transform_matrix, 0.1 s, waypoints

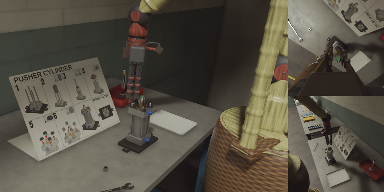R 425 281 218, 1 1 -100, 88 -48 0, 22. Base. Camera -470 909 641, 74 -56 -37, -58 -81 9
matrix: 0.478 0.878 0.010 0.425 0.878 -0.478 0.010 0.281 0.014 0.004 -1.000 0.218; gripper: 0.022
base: 0.000 0.000 0.000

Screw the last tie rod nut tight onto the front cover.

matrix: 0.368 0.930 0.008 0.415 0.930 -0.368 0.011 0.295 0.013 0.003 -1.000 0.229; gripper: 0.028
